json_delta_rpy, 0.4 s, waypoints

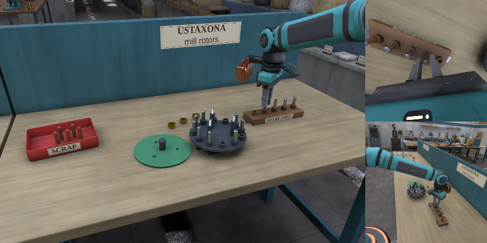R 550 -373 868, 0 0 -100, -2 100 0, 22. Base. Camera 225 545 1294, 53 -70 -48, -79 -61 0

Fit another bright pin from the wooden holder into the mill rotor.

{"arm": {"position": {"x": 1.0, "y": -0.3, "z": -2.4}, "rotation": {"roll": -0.1, "pitch": 0.0, "yaw": 0.0}}, "base": {"forward": -0.1, "left": -0.1, "turn_left": 0.0}}
